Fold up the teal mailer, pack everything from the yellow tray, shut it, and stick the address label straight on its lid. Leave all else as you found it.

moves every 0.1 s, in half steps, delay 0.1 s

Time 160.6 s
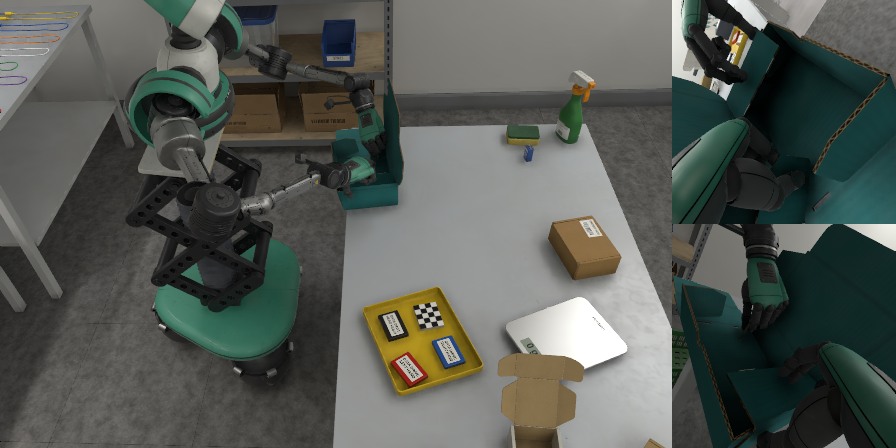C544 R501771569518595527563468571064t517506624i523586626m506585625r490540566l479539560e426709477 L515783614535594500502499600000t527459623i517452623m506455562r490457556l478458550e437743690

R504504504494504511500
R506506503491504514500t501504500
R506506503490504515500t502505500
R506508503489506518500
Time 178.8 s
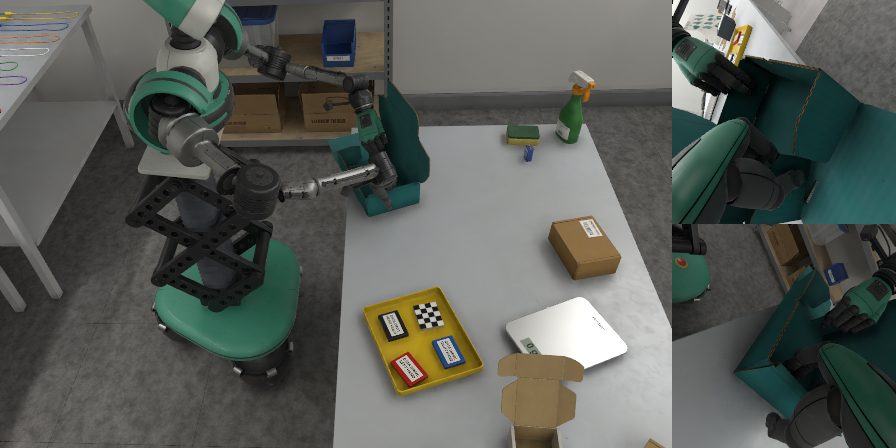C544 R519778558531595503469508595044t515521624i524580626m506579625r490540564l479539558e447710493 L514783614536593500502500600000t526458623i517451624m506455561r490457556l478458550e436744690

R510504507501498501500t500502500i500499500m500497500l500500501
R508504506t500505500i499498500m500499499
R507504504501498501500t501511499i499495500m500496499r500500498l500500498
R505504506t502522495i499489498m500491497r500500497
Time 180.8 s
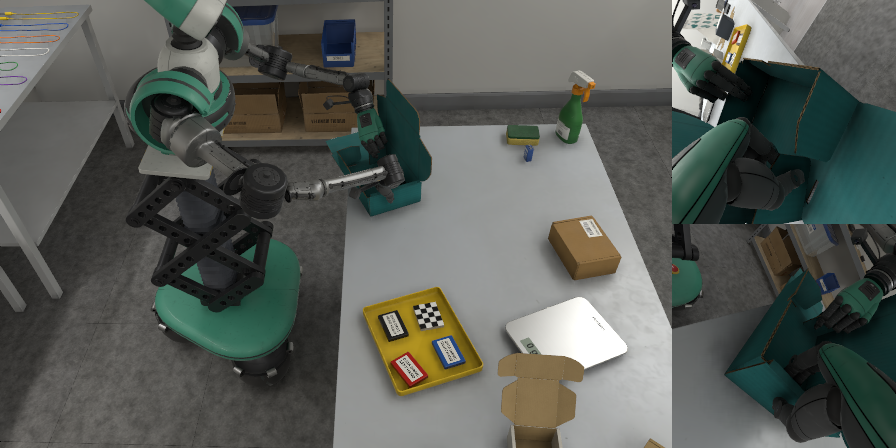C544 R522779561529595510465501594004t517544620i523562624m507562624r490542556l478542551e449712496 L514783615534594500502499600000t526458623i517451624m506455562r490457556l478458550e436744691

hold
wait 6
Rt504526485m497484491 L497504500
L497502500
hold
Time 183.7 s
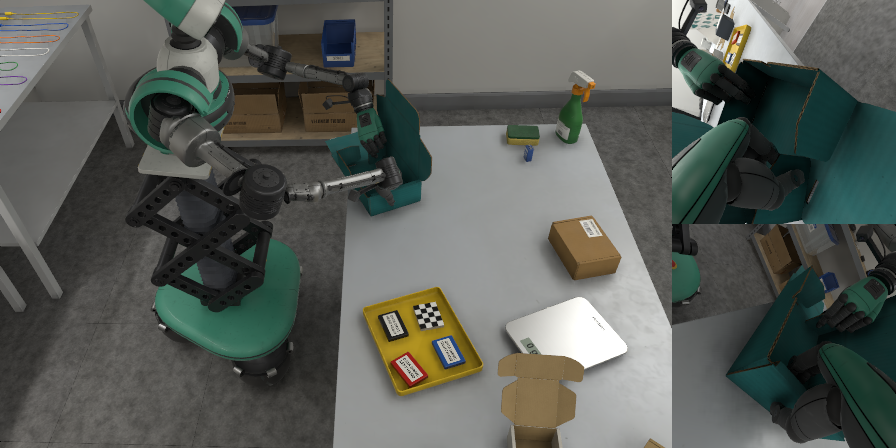C544 R522781562531595511465501594006t516538623i523559624m506559623r489543554l478542551e449714497 L514783615535594500502499600000t526458623i517451624m506455562r490457556l478458550e436744690

hold
R497536494
hold
hold
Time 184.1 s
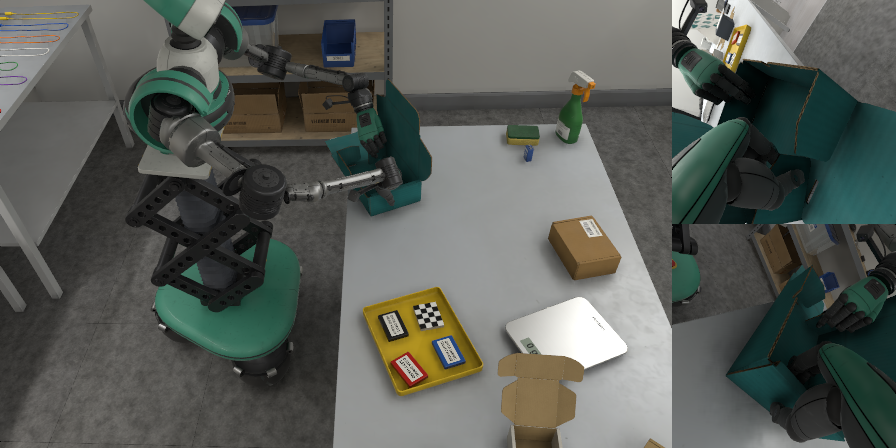C544 R522781562531594511465501594006t516538623i523559624m506559623r489543554l478542551e449714497 L514783615535594500502499600000t526458623i517451624m506455562r490457556l478458550e436744690

Rm500498500
hold
hold
Rt500507498
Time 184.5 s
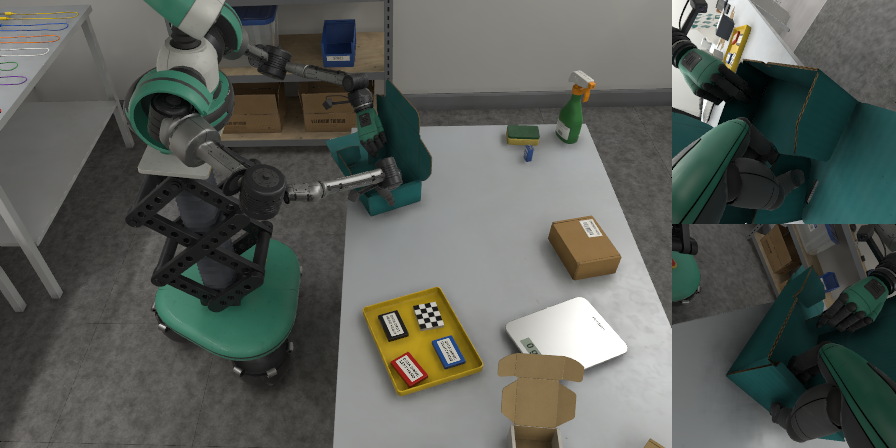C544 R522781562531594511465501594006t516538623i523559624m506559624r489543554l478542551e449714497 L514783615535594500502499600000t526458623i517451624m506455562r490457556l478458550e436744690

R497538494t500505499i500500501m500499500
R497540494
R497542494t500504499m500501500
hold
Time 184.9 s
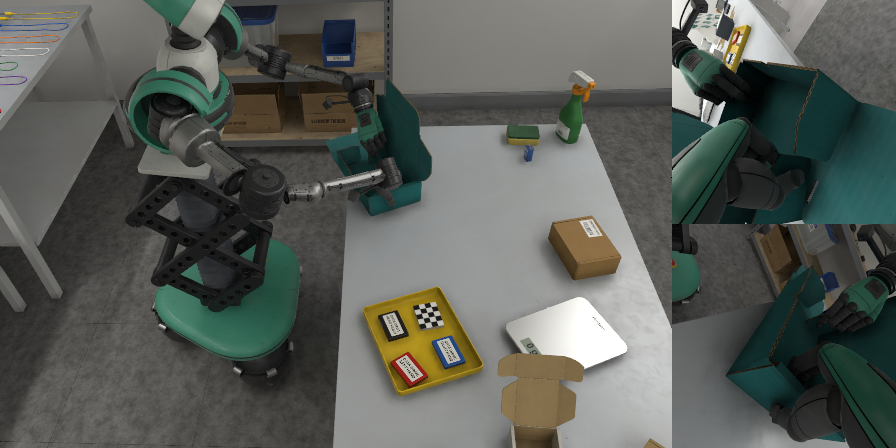C544 R522781562531594511465501594007t516537623i523559625m506559624r489543554l478542551e449714497 L514783615535594500502499600000t526458623i517451624m506455562r490457556l478458550e436744690

Rt500504499i500501500r500500502
R497542491
Rr500500503
R497542491t500504499
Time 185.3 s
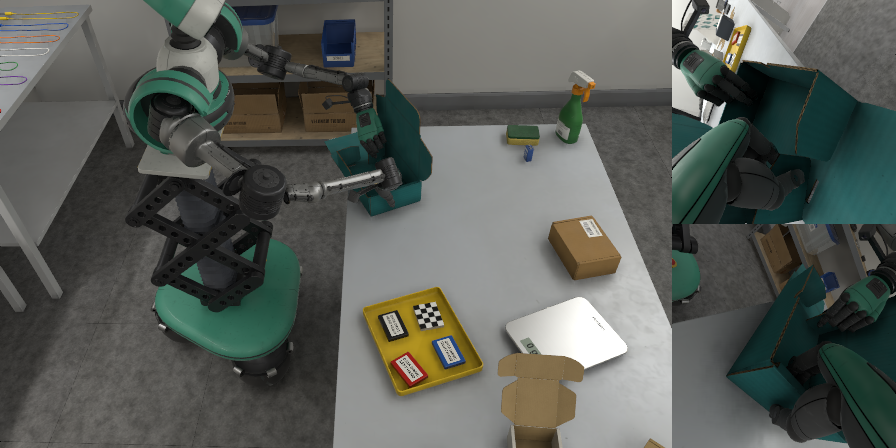C544 R522782562532594511465501594009t515536624i523560625m506560624r489543553l478542551e449715497 L513783615534594500502499600000t526458623i517451624m506455562r490457556l478458550e436744690

R504504499500500500500l501500501
Rr500500503
Rt501505499i500499500m500499501 L504502499
Rm500498500 L501502501500500500500
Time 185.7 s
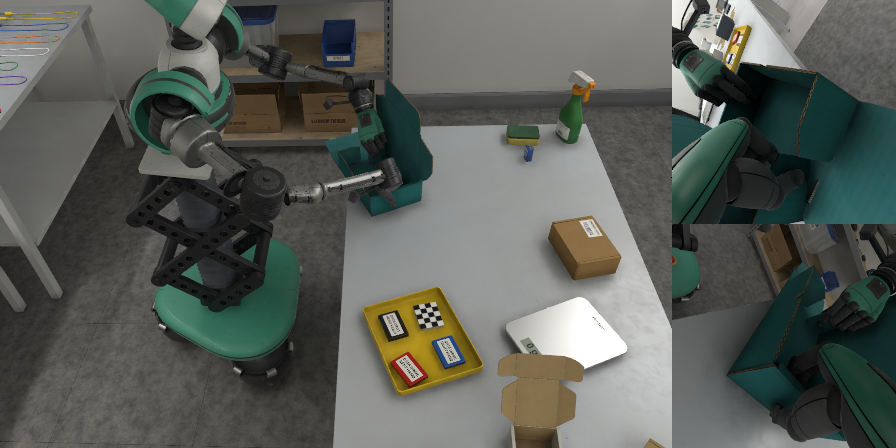C544 R523782562532594511465501594008t515537624i523560625m506560624r490543556l478542551e448715496 L514783614534594500502499600000t527457623i517451624m506455562r490457556l478458550e436744691

R499504501500500503500t500504499
Rt500505499i500498500m500497499
R499508501
R499522501498500504500
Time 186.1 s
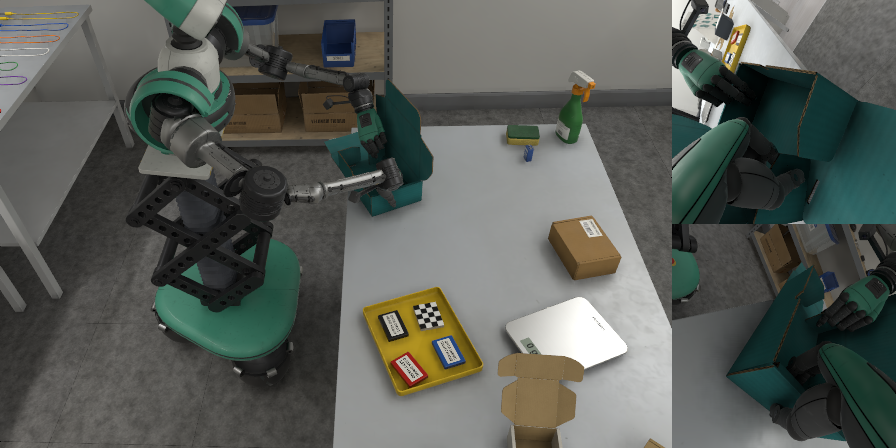C544 R523782562532594511465501594007t515537624i524559625m506559624r490543556l478542552e448715497 L514783614534594501502499600000t527457623i517451624m506455562r490457556l478458550e437744690

R496536501500500506500t501506498
R497540500r500499502
Ri500499500
R496540498
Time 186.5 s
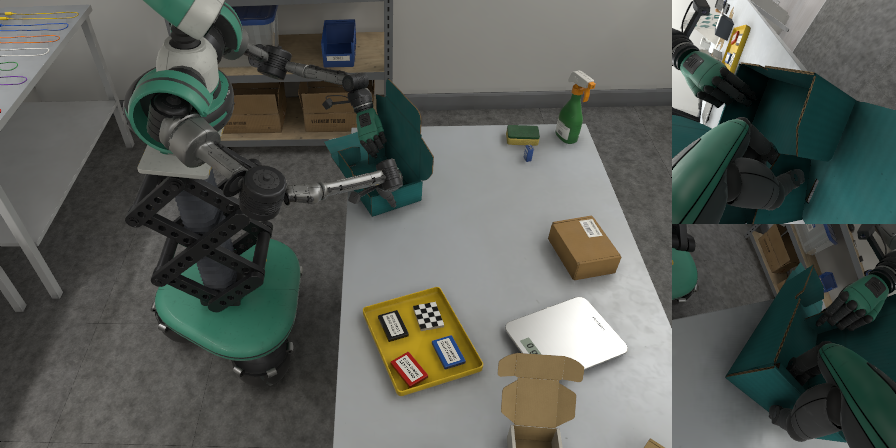C544 R523782563532594512466500594007t515535624i523558625m506557624r490543554l478542551e449716498 L513783615534594501502499600000t527457623i517451624m506455562r490457556l478458550e437744690

hold
R497540497
hold
R496540496497500508500
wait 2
R496536496t501512497i499498499m500498500l501499501 Lt497475488i505524486
R496530496t502524491i498493497m500492497r500499505l501499502 L503502500t498492497i501508497
R494526497t504536482i497486494m499487493r500499504 Lt500501500i500499500
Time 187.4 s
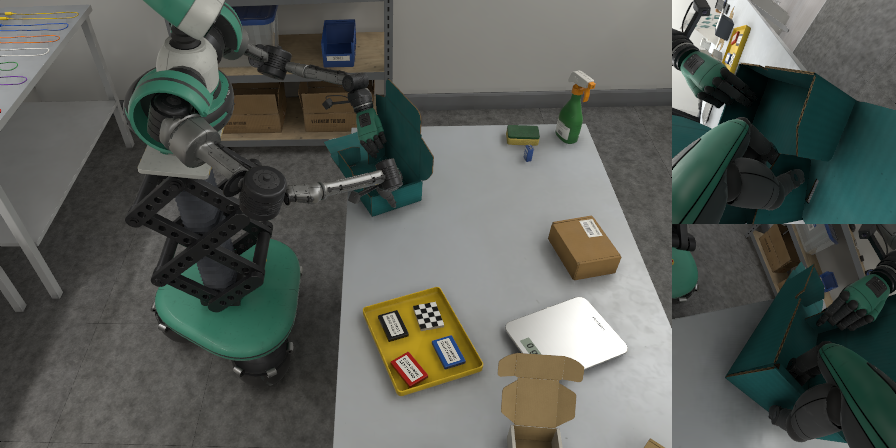C544 R523782563532594511466500594007t515535624i523557625m506557624r490543554l478542551e449716498 L513783615534594500502499600000t527457623i517451624m506455562r490457556l478458550e437744690

R494520497t505538479i498485493m499485492r500500503l500501500 Lt500501500i500499500
R494516497t506539479i498485493r500500502l500501499 L501502501t499501500i500498500
R494512497m499485492 Lt499502500i500498500
Lt496507500i499493500m500500502r500501502l500501501
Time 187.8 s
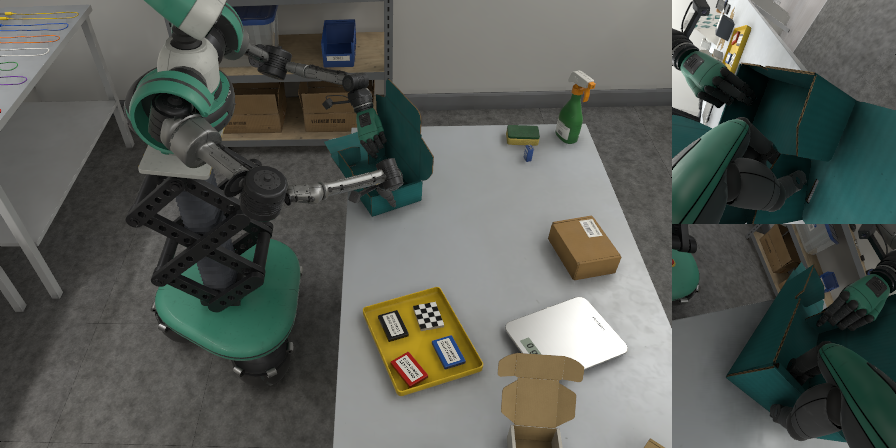C544 R523782563531594511466500594003t515537624i523555624m508556624r490543554l478542552e449716497 L513783615534594500502499600000t528460623i517449625m506455562r490457556l478458550e436744691

Rl500500499 L501502501t491515501i498484500m500501506r500502503l500501503
Rr500500501 Lt489514501m500503508r500502507l501502506
L499496501t492503501i499495501m500501511r500500504l500501504
L494466503t496503500i500497501r500501503
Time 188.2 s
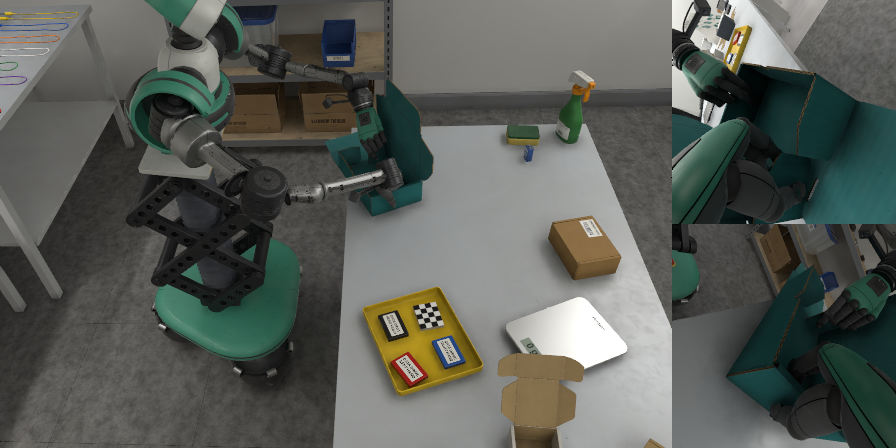C544 R523782563531594511466500594003t515537624i523555624m509556624r490543554l477542551e449716497 L513782615534594500502499600011t520472624i515435625m506457565r490459559l478460553e436743691

L490432507500498503500t498502500i500497501m500499508r500500502l500500502
L483414511494494508500t499510500i500491500m500499505
L475418518487488518500t499514500i500487500m500499501r500500502
L464432526479478530500t500517500i500483500m500500499r500500502l501500502
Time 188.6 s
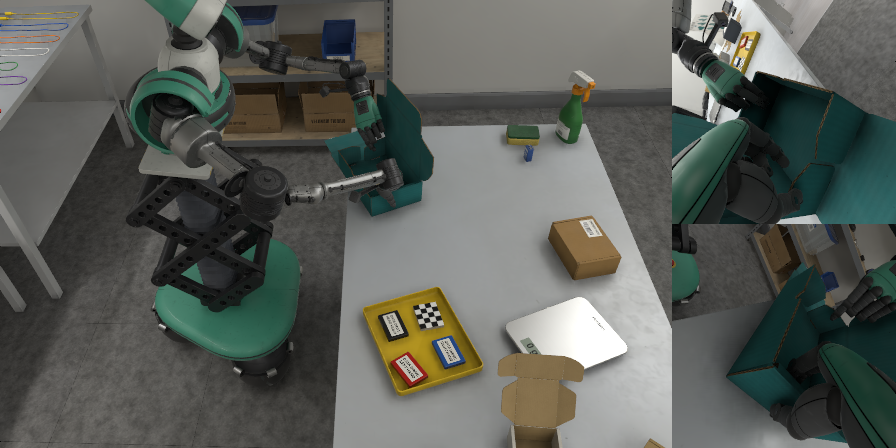C544 R523782562531594511466500594003t515537624i523555624m509556624r490543554l477542551e448715497 L511771616532595499500501600017t515476624i515430626m506457576r490459563l478460557e437741694

L454444535470470539500t500518500i500482500
L445462549466468540500t500518500i500482500m500500499r500501501
L439478560463470537500t500518499i500484499r500501501l500501501
L435500574464474529500t500515498i500486498
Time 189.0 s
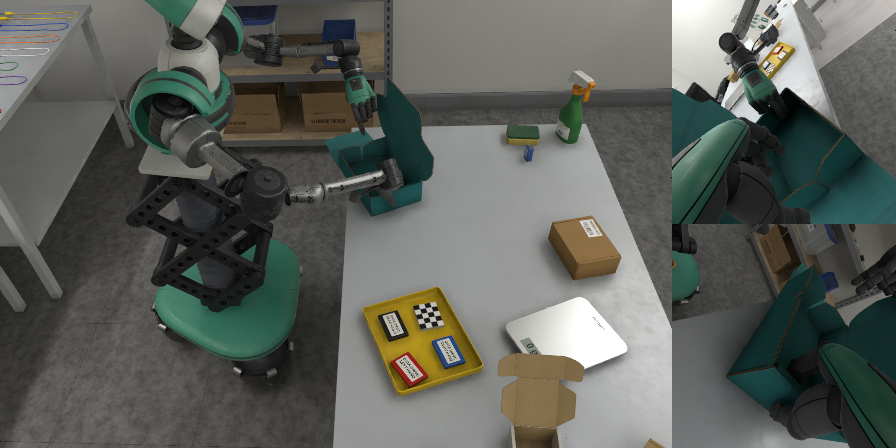C544 R523782562531594511466500594003t515537624i523555624m509556624r490543554l477542551e448716497 L501759623511598485480517596049t515497625i515408626m506457575r490459565l479460559e430738702

Rt507538478m496484491l501500500 L435516583465478519500
L438526583469480510500e371482538
L444528577473484506500e374522494
R494512500t507538479m500485492 L454526565479486504500e396540471
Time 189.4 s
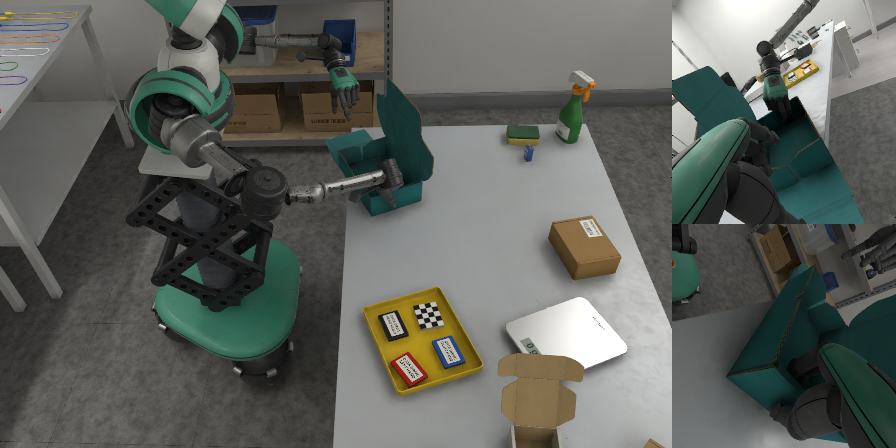C544 R522782562531595511466500594003t515537624i522555624m505556624r490543554l478542551e449716497 L488760638502593462461535585071t515511623i515395624m506456575r490460566l478461559e406733713

L473518539489492502500
L491510514
hold
hold
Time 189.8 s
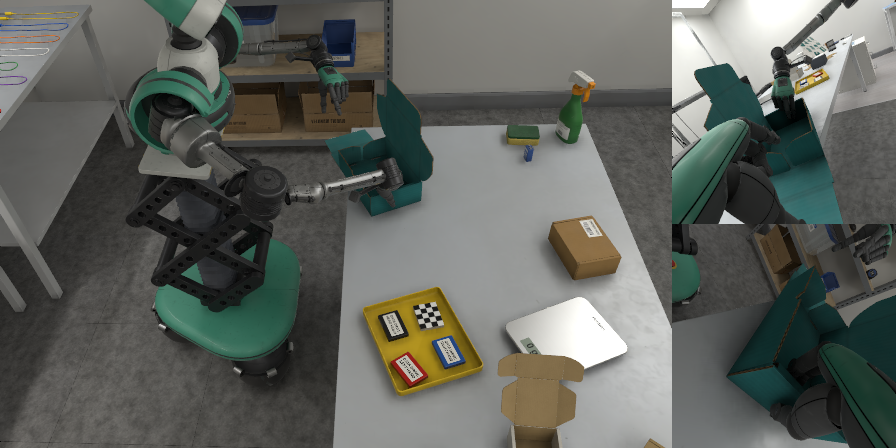C544 R522782562531595511465500594003t515537624i522555624m507556624r490543554l478542551e449716497 L481763647503588453455543578071t515512623i515395624m506456575r490460566l478461559e392739709

hold
hold
L500502500
L497500500
hold
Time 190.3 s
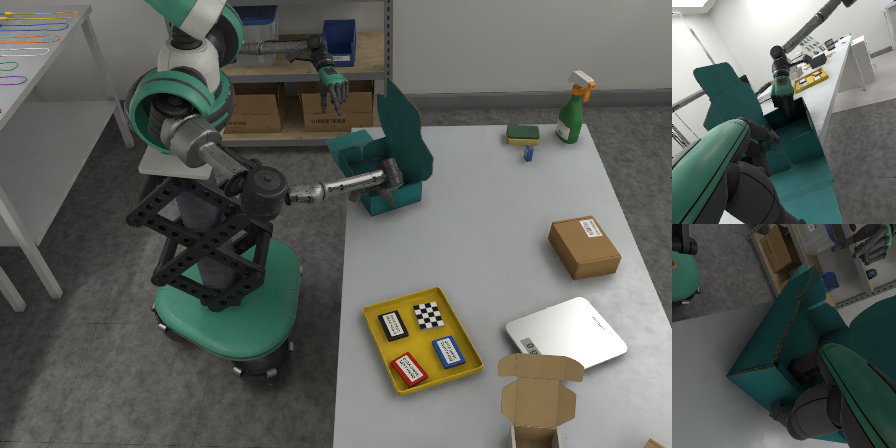C544 R522782563531595511465500594003t515537624i522555624m507556624r490543554l478542551e449715497 L481764647503589454455543578071t515512623i515395624m506456575r490460566l478461559e392738710

L500500500
hold
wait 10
R486508497500506503500
R473504495500512503500
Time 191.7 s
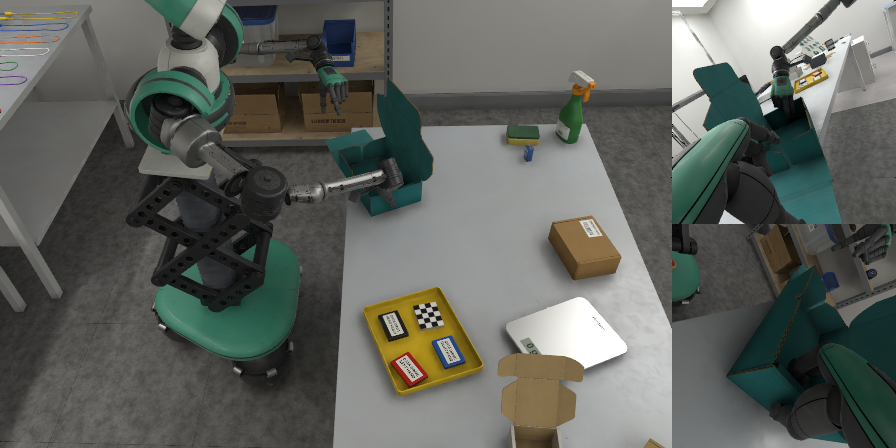C544 R522782563531595511465500594003t515537624i522555624m507556624r490543554l478542551e449715497 L481763647503589454455543578071t515512623i515395624m506456575r490460566l478461559e392738709

R461502493498518504500
R452502493500522503500
R448500494500524503500
R445500497500526503500e462480459
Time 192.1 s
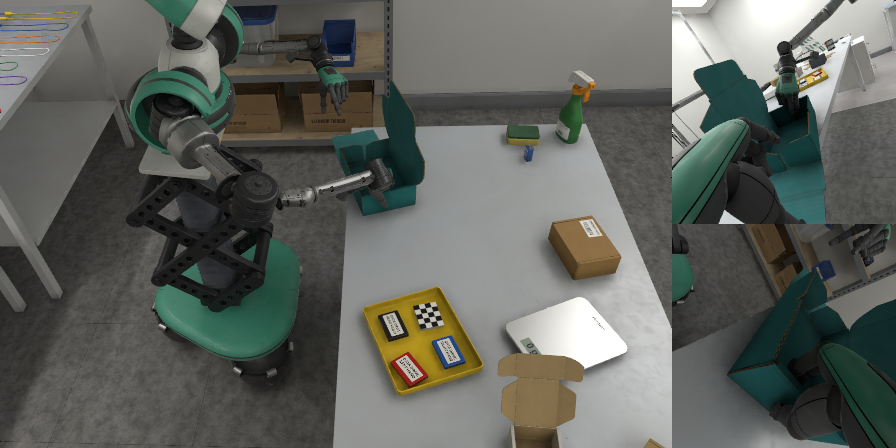C544 R516782561531595507476501597003t516538624i523556624m507556624r490544554l478542551e443714491 L481763647503589454455543578071t515512623i515395624m506456575r490460566l478461559e392738709

R445500497500526503500e463476463
R446500498501526501500
R445500500500526500500
R449500501500526500500
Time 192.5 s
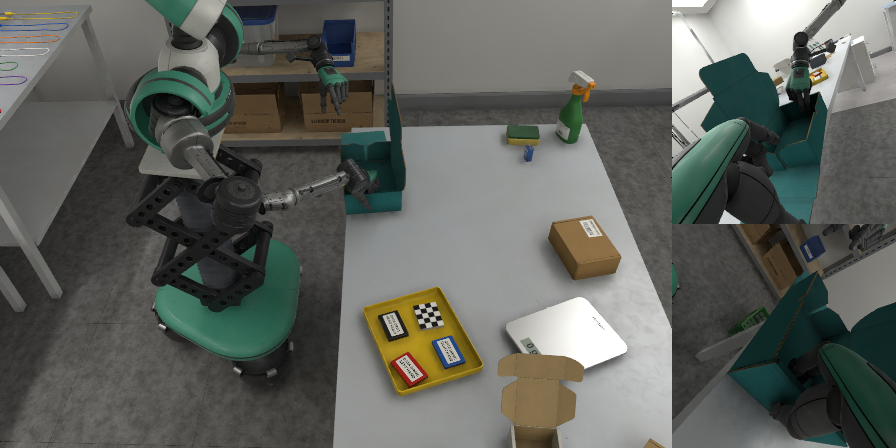C544 R505782560532595501494501600003t516538624i523556624m507556624r490543555l478542551e435710483 L481763647503589454455543578071t515512623i515395624m506456575r490460566l478461559e392738709

R467498500m498484491
R487498501501506501500
hold
hold
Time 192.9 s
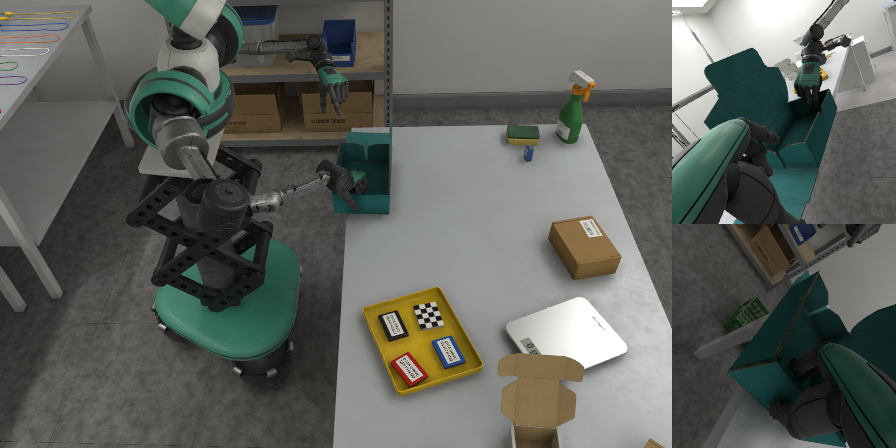C544 R498782560532595497506501600003t517538624i523556624m509556624r490543555l478542551e430708479 L481763647503589454455543578071t515512623i515395624m506456575r490460566l478461559e392738709

hold
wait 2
R499500501t504537479m496483490
hold
hold
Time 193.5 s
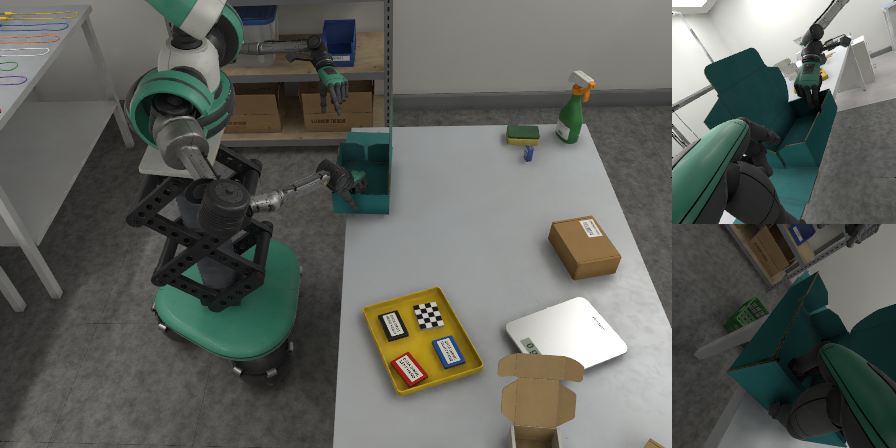C544 R498782561532595497506501600003t517538624i523556624m508556624r490543555l478542551e430708479 L481763647503589454455542578071t515512623i515395624m506456575r490460566l478461559e392738709

R500498500m500485492
hold
hold
Rt503536480i498482492m498484491
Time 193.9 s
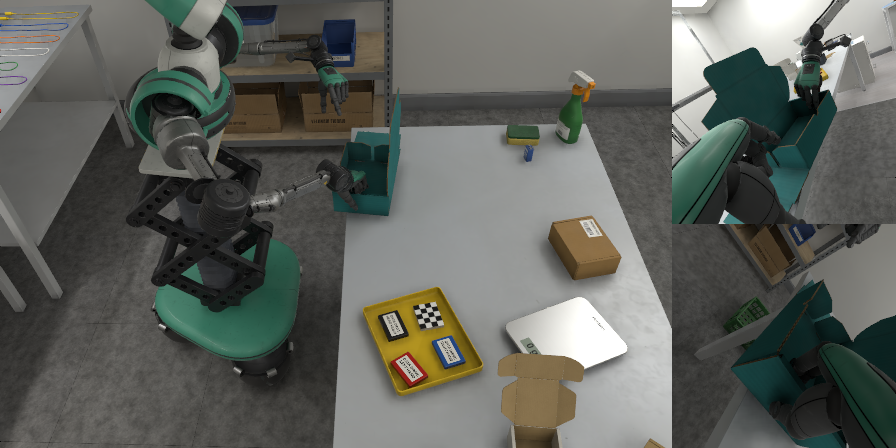C544 R498782561532595497506501600003t517538624i523557624m507556624r490543555l478542551e430708479 L481763647503589454455542578071t515512623i515395624m506456575r490460566l478461559e392738709

hold
hold
Ri494485493m497484490
hold
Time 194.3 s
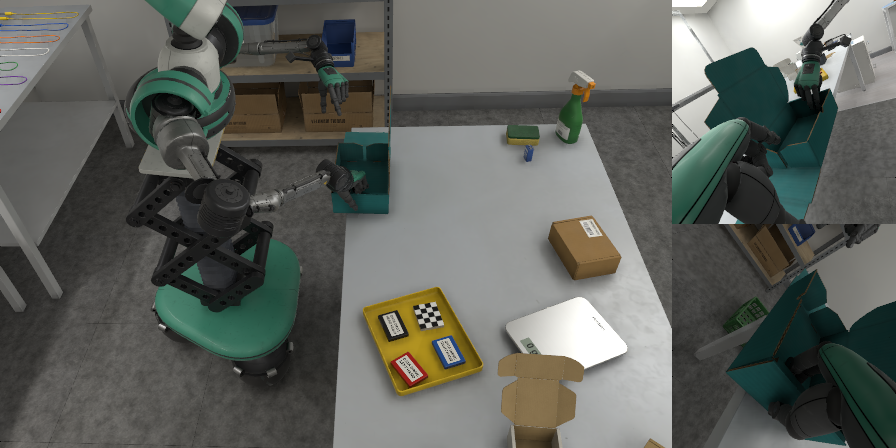C544 R498782561532595498506500600003t518538624i527556624m508556624r490543555l478542551e430708479 L481764647503589454455542578071t515512623i515395624m506456575r490460566l478461559e392738709

hold
Ri497483492m501485491
hold
Rt503535481i498481492m503486493
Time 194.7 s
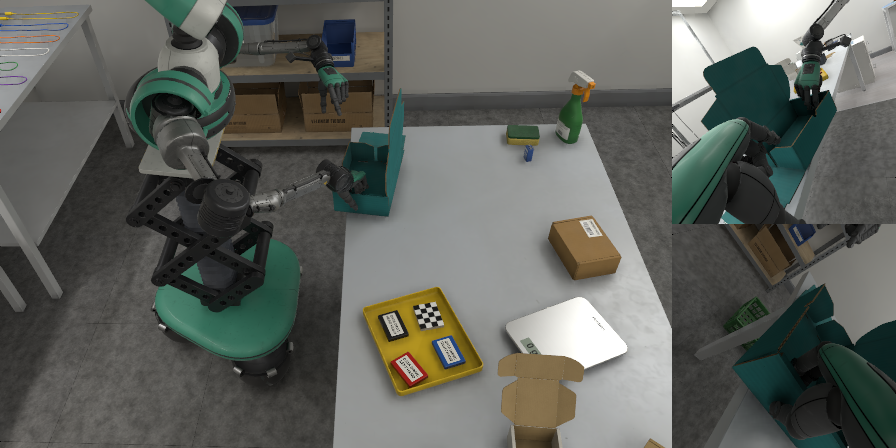C544 R498782561532595497506501600003t516539624i522558625m502555623r490543555l478542551e430708479 L481764647503589454455542578071t515512623i515395624m506456575r490460566l478461559e392738709

hold
hold
Rt500535480m497485491
hold
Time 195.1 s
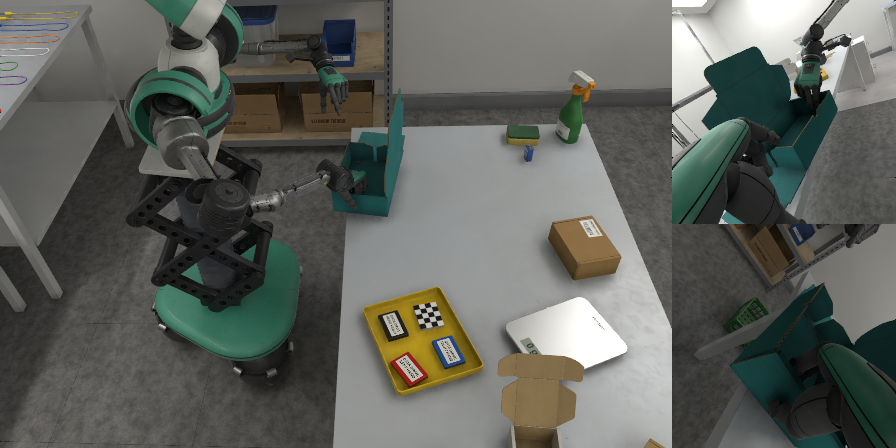C544 R498782561532595498506501600003t519538624i524557625m509555624r490543555l478542551e430708479 L481764647503589454455542578071t515512623i515395624m506456575r490460566l478461559e392738709

hold
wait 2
Rt498535481m496486492
hold
hold
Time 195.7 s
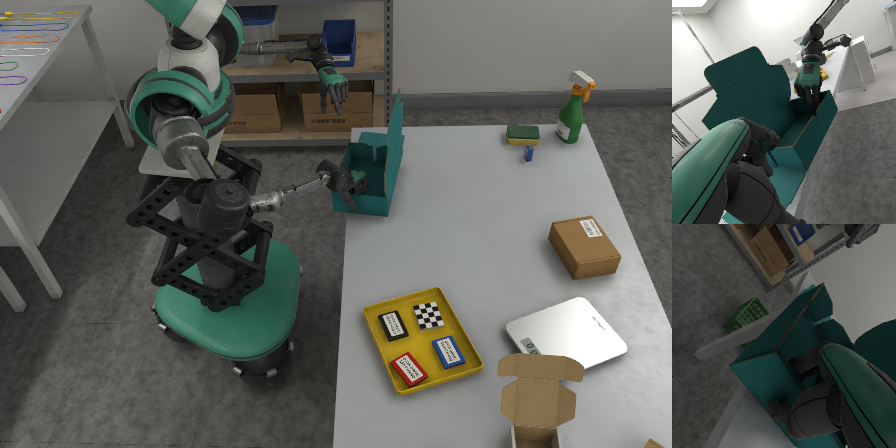C544 R498782561532595498506501600003t519538624i524557625m508555624r490543555l478542551e430708479 L481764647503589454455542578071t515512623i515395624m506456575r490460566l478461559e392738709

hold
hold
hold
hold
hold
hold
hold
Rt498535481i496481491
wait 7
Rt498534481
hold
hold
hold
hold
hold
Rt497534482m499486493
hold
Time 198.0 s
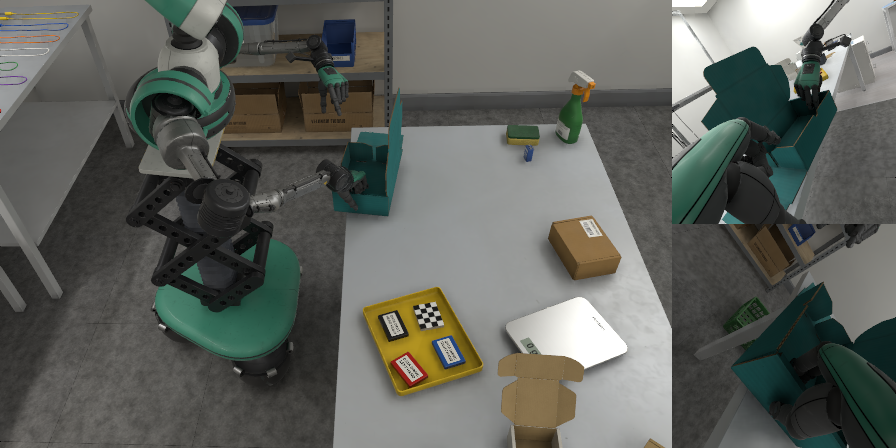C544 R498782561532595498506501600003t516539624i523558625m506555624r490543555l478542551e430708479 L481764647503589454455542578071t515512623i515395624m506456575r490460566l478461559e392738709

hold
Ri497480490m502486492
hold
hold
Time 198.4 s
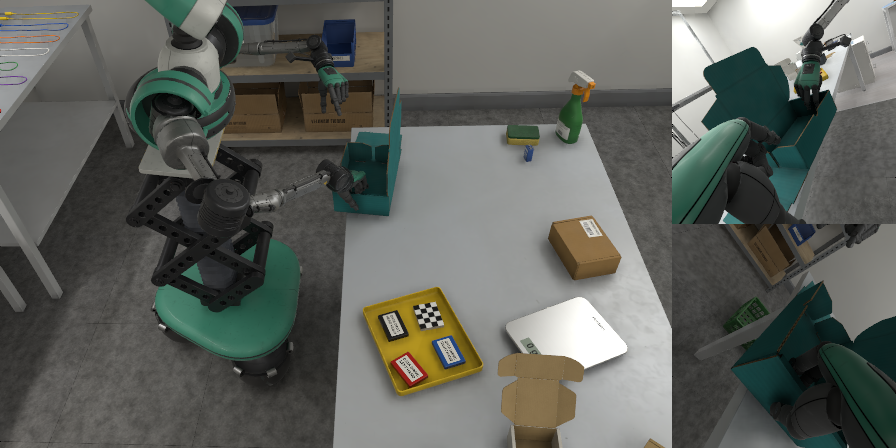C544 R498782561532595498506501600003t515538624i526556624m503555624r490543555l478542551e430708479 L481764647503589454455542578071t515512623i515395624m506456575r490460566l478461559e392738709

Rt499537480i493488494
Rt502539479i493492496m501485492
Ri494490495
Rt503538480i496486493m503484491
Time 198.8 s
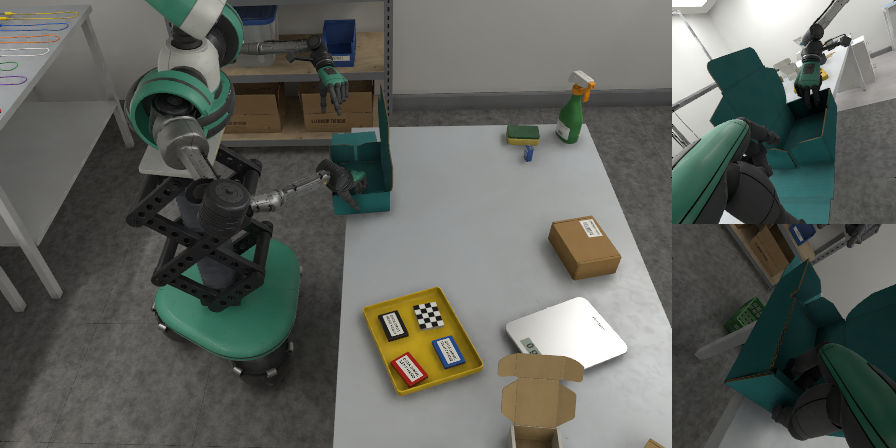C544 R498782561532595497506501600003t512537624i524555624m501555624r490544555l478542551e430708479 L481764647503589454455542578071t515512623i515395624m506456575r490460566l478461559e392738709

Rt502537481i496483492
hold
Rt502537480m504484490
hold
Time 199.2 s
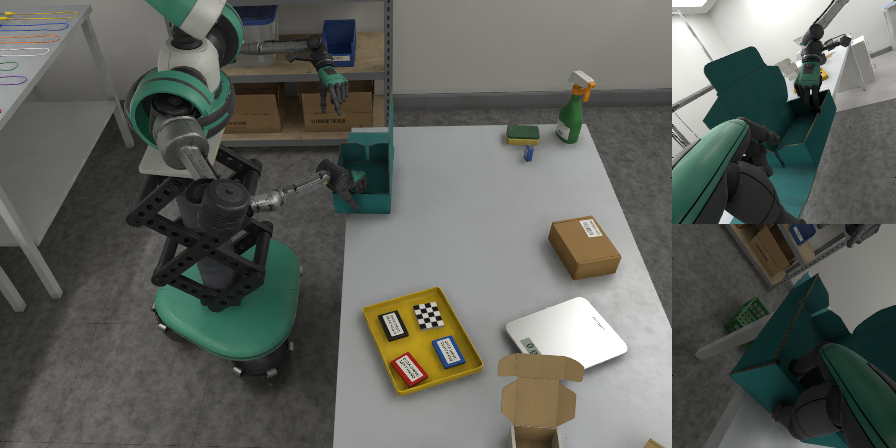C544 R498782561532595497506501600003t512537624i521556624m501555624r490544555l478542551e430708479 L481764647503589454455542578071t515512623i515395624m506456575r490460566l478461559e392738709

Rt502536481i499482491m503484491
Rm499488494
hold
Rt503538480i494486493
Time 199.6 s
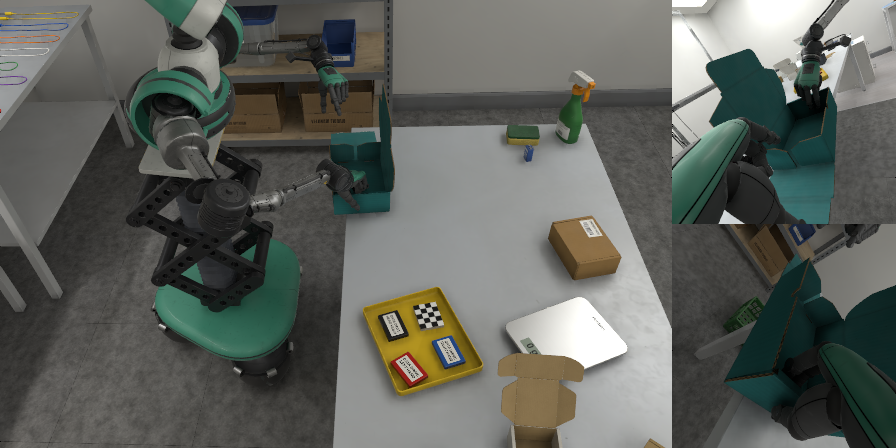C544 R498781561532595497506501600003t512536624i527552623m507555623r490544555l478542551e430708479 L481764647503589454455542578071t515512623i515395624m506456575r490460566l478461559e392738709

hold
hold
hold
Rt505538480
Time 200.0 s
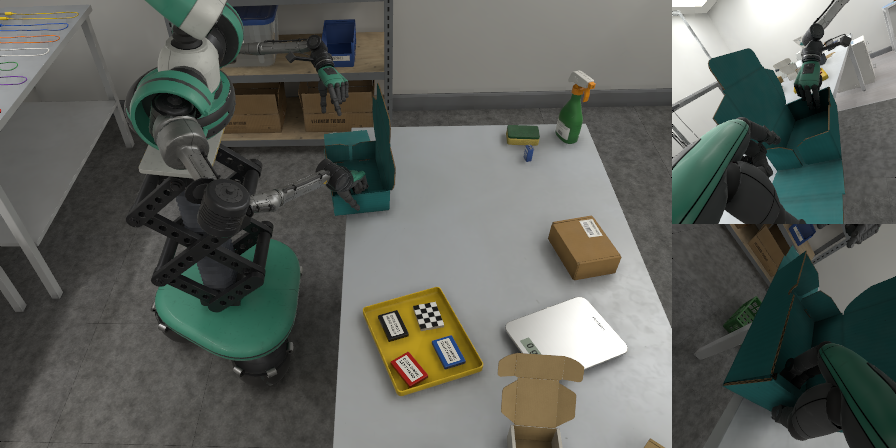C544 R498782561532595497506501600003t512536624i525553623m507556624r490544555l478542551e430708479 L481764647503589454455542578071t515512623i515395624m506456575r490460566l478461559e392738709

hold
hold
Rt506538479
hold
hold
Rt507538479i495485492
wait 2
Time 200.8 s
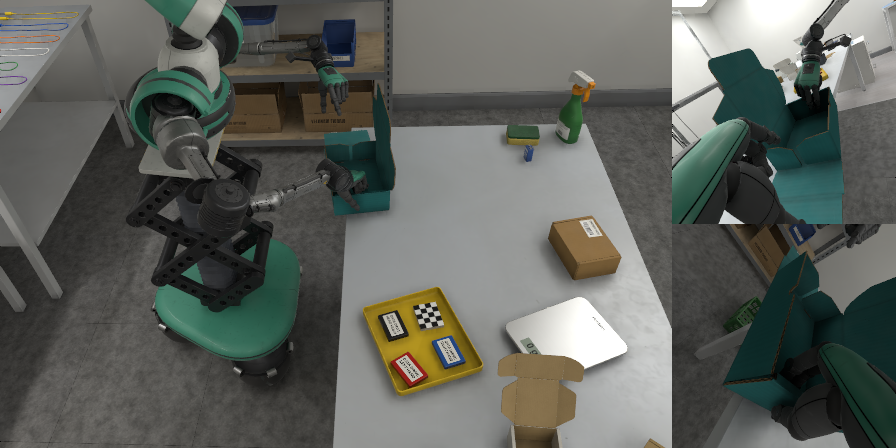C544 R498782561532595497506501600003t513536624i527552623m507556624r490544555l478542551e430708479 L481764647503589454455542578071t515512623i515395624m506456575r490460566l478461559e392738709

hold
Rt507539479i492485492
hold
hold
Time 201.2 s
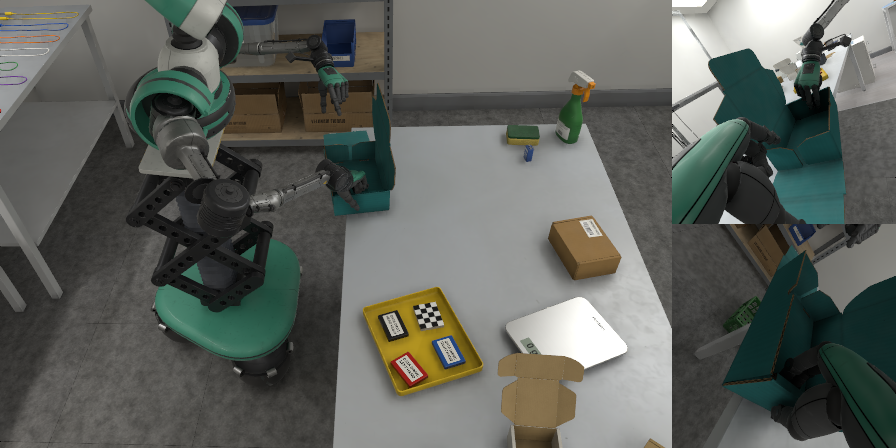C544 R498782561532595497506501600003t513536624i523553623m507556624r490544555l478542551e430708479 L481764647503589454455542578071t515512623i515395624m506456575r490460566l478461559e392738709

Rt508539479i499485493
hold
hold
Ri494482491
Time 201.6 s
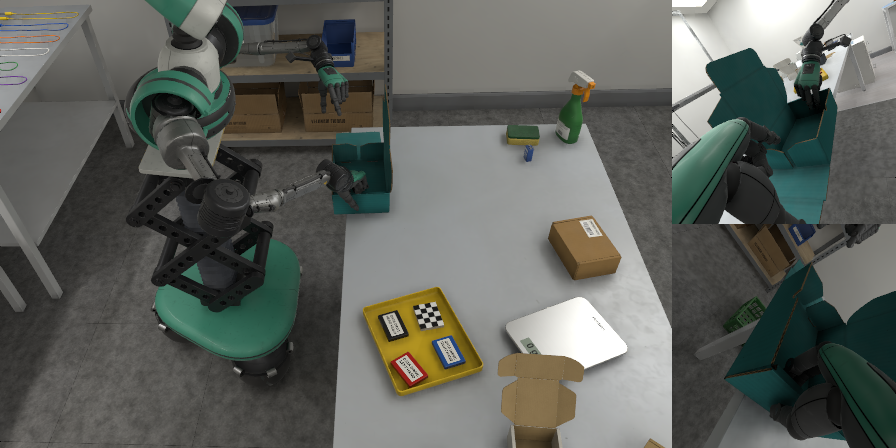C544 R498782561532595497506501600003t515537624i526554623m507556624r490543555l478542551e430708479 L481764647503589454455542578071t515512623i515395624m506456575r490460566l478461559e392738709

hold
R500500500t506535483i494484492m498489495
R504502502t506529487i497488494m499492496
R506504503501502499500t506525490i499491496m499494497
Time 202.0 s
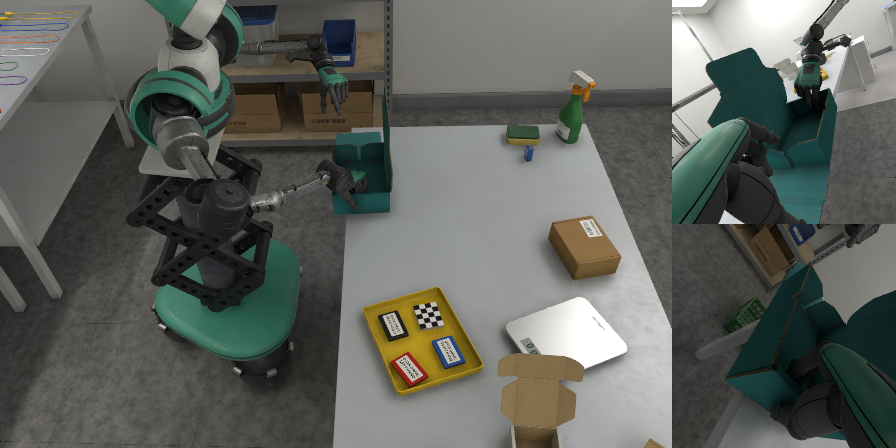C544 R498782561532595498506501600003t514537624i521555624m507556624r490543555l478542551e430708479 L481764647503589454455542578071t515512623i515395624m506456575r490460566l478461559e392738709

R506504503t506522491i501493497m500495498
R504506502501502499500t505520492m499496498
Rt504518493i499493497
R501506499500500500500t504517494m499497499
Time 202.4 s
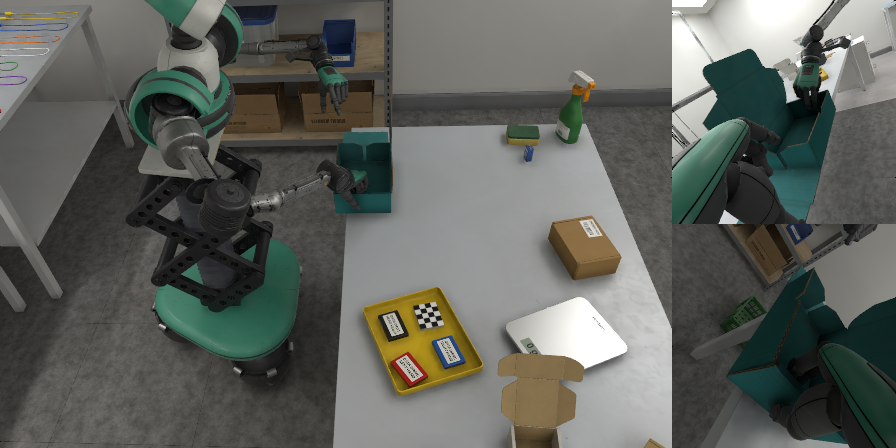C544 R499782561533594498507500600004t515536624i523556624m507556624r490543555l478542551e431709480 L481763647503589454455543578071t515512623i515395624m506456575r490460566l478461559e392738709

Ri499494498m500497499
Rt504516495
hold
hold
hold
Rt503515495i499495498
Rm500498499
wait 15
R500500500
hold
hold
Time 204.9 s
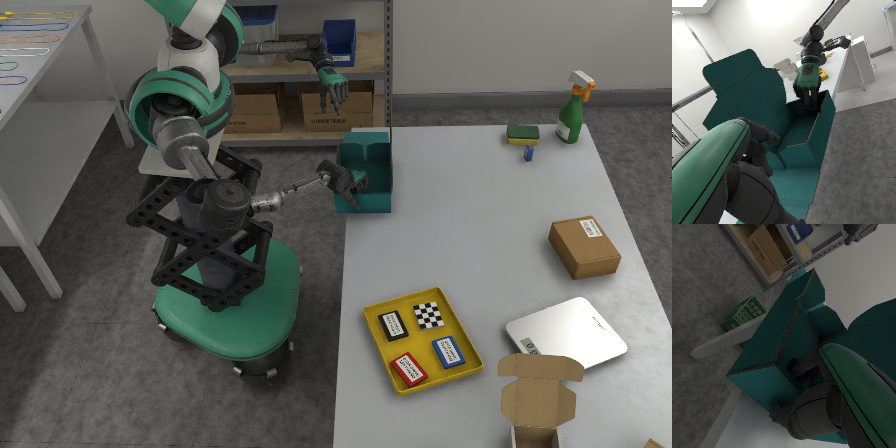C544 R499782561533594498507500600005t515536625i523556624m507557624r490543555l478542551e431709480 L481764647503589454455542578071t515512623i515395624m506456575r490460566l478461559e392738709

hold
R500500500
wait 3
Rt503511497i499496499
Rt501503499i500499500m500499500
Rt500499500i500501500m500501500
Rt500499500i500501500m500502500
Rt500498500i500502500m500502500
Rt500498500i500503500m500503500
Rt500492499i500507500m500506500r500499502l500499501
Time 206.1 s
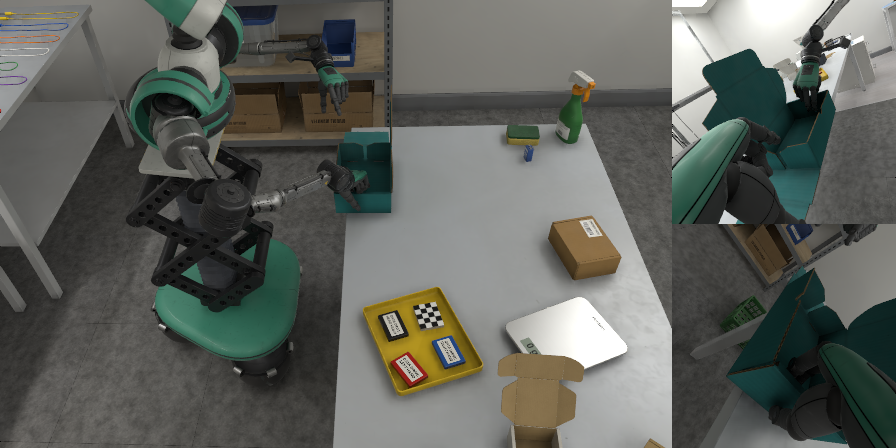C544 R499782561533594498507500600009t515534625i523558624m507559624r490543555l478542551e431709480 L481764647503589454455542578071t515512623i515395624m506456575r490460566l478461559e392738709

Rt500494500i500507501m500505501r500498504l501498504
Ri501505501m499504501r500498507l501497504
Rt500499500r500500506l501499505
Rr500499505
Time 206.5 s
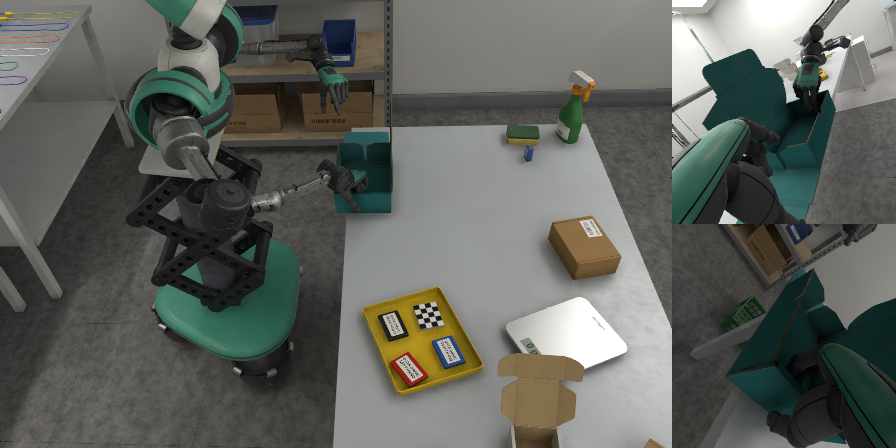C544 R499782561533594498507500600022t515528625i523565625m507564625r490541559l478540554e430709480 L481763647503589454455542578071t515512623i515395624m506456575r490460566l478461559e392738709

Rm500501500r500499505l501500503
Rr500500506l500500502
Rr500500507
R501500499500500503500t500497500i500503500m500504500r500500508l500500502
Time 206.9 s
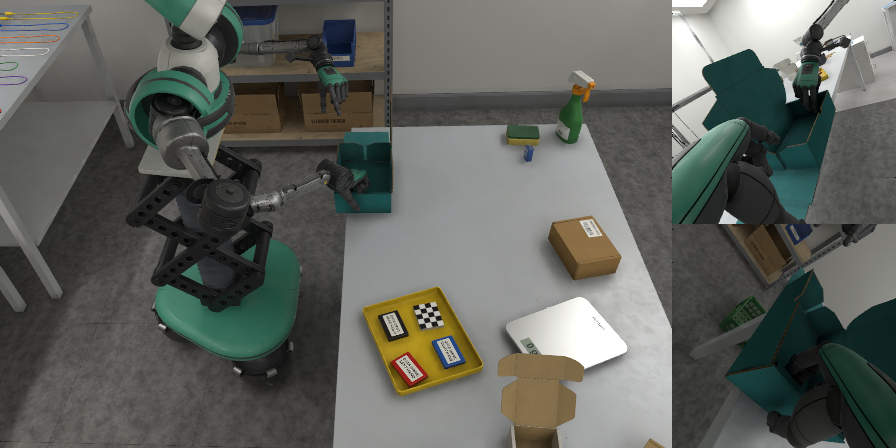C544 R499781561533594498507499600022t515528624i524565625m506565625r490540563l479539558e430709479 L481763647503589454455543578071t515512623i515395624m506456575r490460566l478461559e392738709

R506480500500498511500t500496500i500504500r500500508
R510458502499494520500t500497500i500503500
R513438505501496521500t500493500i500507500m500506500r500500502
R510434507501500521500t500488500i500511500m500511500r500500496
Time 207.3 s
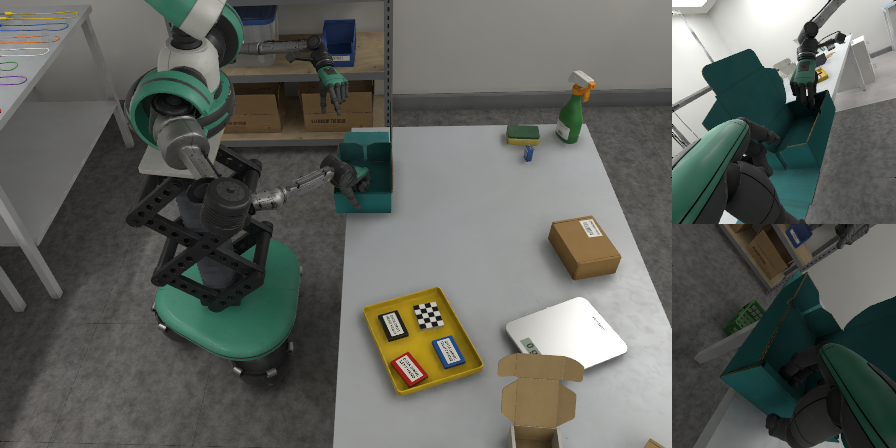C544 R500777561527596499505500600029t515525624i524569625m506569625r490540571l478539560e432708480 L481764647503589454455542578071t515512623i515395624m506456575r490460566l478461559e392738709

R508440514501504518500i500510500r500500495
R508454523501506513500r500500498
R507468531501508507500r500500498
R506482541500508503500
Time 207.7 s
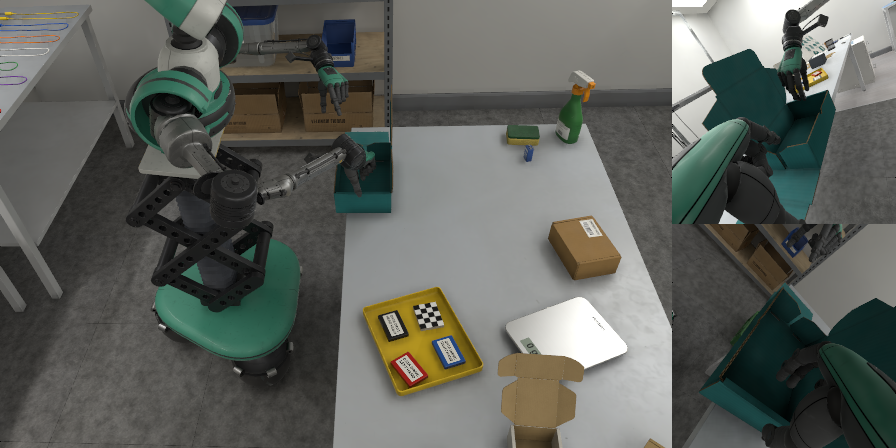C544 R501766564515599499507500600051t515514624i524579625m506580625r490540567l478539560e436705482 L481763647503589454455542578071t515512623i515395624m506456575r490460566l478461559e392738709

R503492544499508501500e526492519
R501504542500508500500e525492518
R502516537501506499500e519504518
R500534530501504499500e515516516
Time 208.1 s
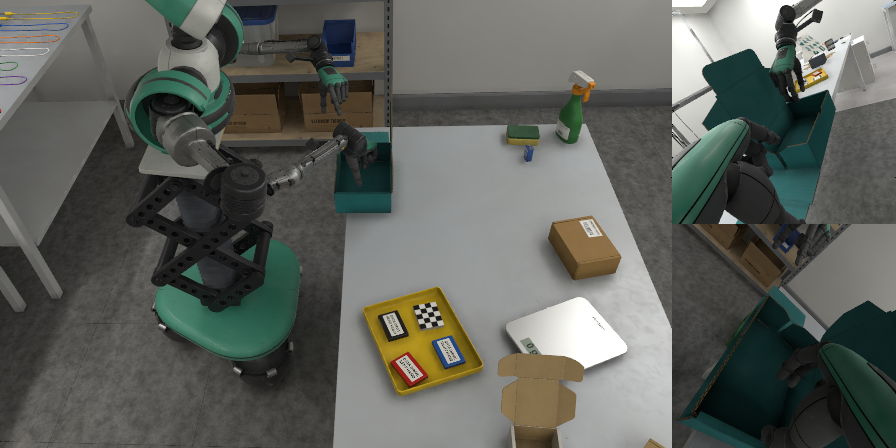C544 R502763572513599498513500599052t515513624i524580625m506580625r490540566l478539560e441703486 L481763647503589454455542578071t515512623i515395624m506456575r490460566l478461559e392738709

R501546521503502500500e511520515
R500558514
R500562508501500499500
R498566507
